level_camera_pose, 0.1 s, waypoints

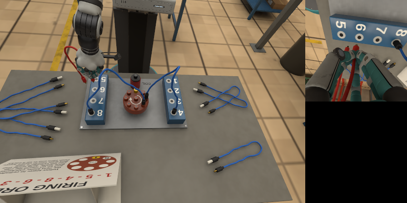R -194 566 482, -16 98 8, -69 -5 -72, 3, tips 0 -10 146, 7 -3 149, 3 7 150, -8 9 146, -13 -5 147. Base. Camera 1537, 10 84 54, 99 -12 0
R451642371484598508431495428003t500500500i500500500m500500500r500500500l500500500 B500500500

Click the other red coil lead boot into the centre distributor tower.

R451642371484598508431495428000t500509495i482506489m489483488r508490492l515506491
